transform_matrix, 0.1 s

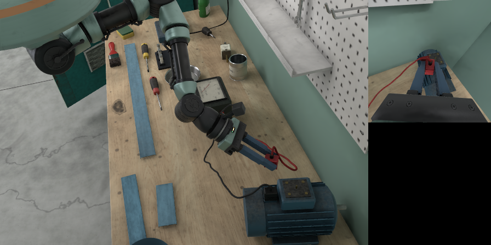R 528 -256 225, 72 -42 -55, -51 -86 0, 21. Camera 298 -790 924, 4 72 -69, 98 -18 -12
matrix: 0.476 -0.507 0.718 0.528 -0.281 -0.862 -0.423 -0.256 0.833 0.000 -0.553 0.225; gripper: 0.021

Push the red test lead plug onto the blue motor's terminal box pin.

matrix: 0.473 -0.515 0.714 0.523 -0.285 -0.857 -0.430 -0.272 0.834 0.000 -0.552 0.224; gripper: 0.000
